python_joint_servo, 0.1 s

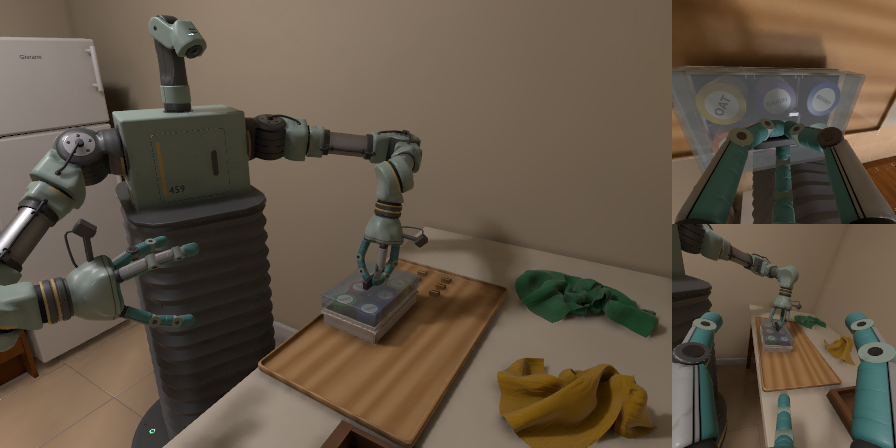R joints 42 40 -26 93 -75 92 -165, 472 -123 1065, -14 99 -7, 96 11 -27, 142, tips 0 -82 147, 71 41 147, -71 41 147. L joints 70 69 -74 119 -120 94 -14, 419 306 900, 7 -22 -97, 82 -54 18, 6, tips 0 6 145, 6 -2 145, -17 -11 146. Torso joints 352. Base. Camera 1115 -216 1384, -80 48 -37, 52 86 -1
right.servo_j([0.740, 0.700, -0.456, 1.627, -1.309, 1.604, -2.875])
right.gripper.move(0.142)
right.move_thumb(0.000, -0.082, 0.147)
right.move_index(0.071, 0.041, 0.147)
right.move_middle(-0.071, 0.041, 0.147)
left.servo_j([1.225, 1.203, -1.293, 2.071, -2.101, 1.641, -0.244])
left.gripper.move(0.006)
left.move_thumb(0.000, 0.006, 0.145)
left.move_index(0.006, -0.002, 0.145)
left.move_middle(-0.017, -0.011, 0.146)
torso.move(0.352)
base.move(0.000, 0.000, 0.000)

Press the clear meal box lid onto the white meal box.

left.servo_j([1.220, 1.204, -1.294, 2.069, -2.102, 1.636, -0.246])
left.gripper.move(0.023)
left.move_thumb(0.000, -0.016, 0.130)
left.move_index(-0.022, 0.013, 0.121)
left.move_middle(0.013, 0.008, 0.124)
